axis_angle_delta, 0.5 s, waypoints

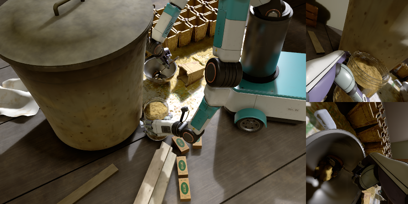R 445 -120 76, -52 1 -86, 32 -93 -21, 1, tips 15 39 121, 24 55 121, 6 56 122, -8 29 64, -17 31 56. L 419 291 127, 42 -80 -43, -88 -47 0, 93, tips 9 16 119, 22 -114 112, 4 -101 123, -13 -96 119, -28 -112 91. Camera 182 1193 1204, 18 -67 -72, -98 -22 -4

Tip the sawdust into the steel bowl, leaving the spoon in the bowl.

right position: -0.1 0.0 0.0; gripper: 2.9; thumb: 0.0 -1.4 0.1; index: 0.0 1.5 0.2; middle: 0.0 1.4 0.0; ring: 0.0 0.1 1.0; little: 0.0 0.0 0.9
left position: 0.0 0.0 0.0; thumb: -0.3 -0.4 0.1; index: 0.0 -0.1 0.0; middle: 0.0 0.5 0.0; ring: 0.0 0.4 0.1; little: 0.0 0.0 0.0
